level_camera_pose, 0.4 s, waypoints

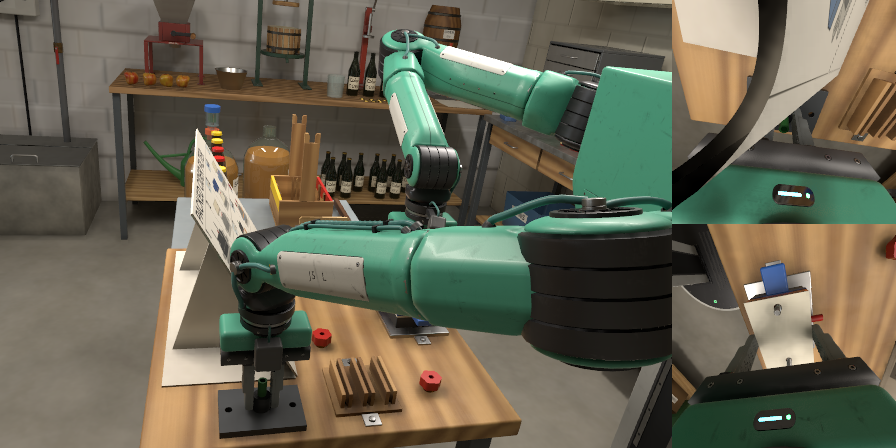R 185 453 849, 0 100 0, -98 0 -22, 79. L -48 503 568, 0 100 0, 97 0 23, 23. Camera 529, 4 39 92, 99 -10 0
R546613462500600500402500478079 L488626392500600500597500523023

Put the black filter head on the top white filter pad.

R546613462500600500402500478075 L488625392501600500597500523000
